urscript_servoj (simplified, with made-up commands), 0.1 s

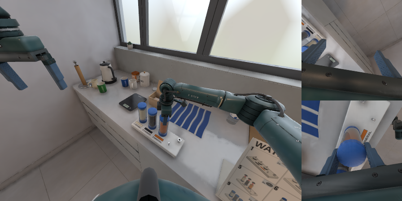R joints 79 24 -85 86 -100 90 156, 498 -84 167, 0 -1 -100, -100 8 -1, 56. L joints 143 61 -114 103 -60 107 -138, 380 316 454, 0 0 -100, 0 100 0, 110. Torso joints 460. Base. Camera 116 -1 600, 79 -1 -62, -1 -100 0
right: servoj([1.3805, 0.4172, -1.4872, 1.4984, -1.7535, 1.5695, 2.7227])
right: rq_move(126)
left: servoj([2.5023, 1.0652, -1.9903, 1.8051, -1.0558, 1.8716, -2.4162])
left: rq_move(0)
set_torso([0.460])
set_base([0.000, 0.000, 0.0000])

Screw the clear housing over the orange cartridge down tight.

right: servoj([1.3834, 0.4176, -1.4826, 1.5004, -1.7513, 1.5759, 2.7496])
right: rq_move(149)
left: servoj([2.5030, 1.0672, -1.9902, 1.8074, -1.0560, 1.8717, -2.4154])
set_base([0.000, 0.000, 0.0002])
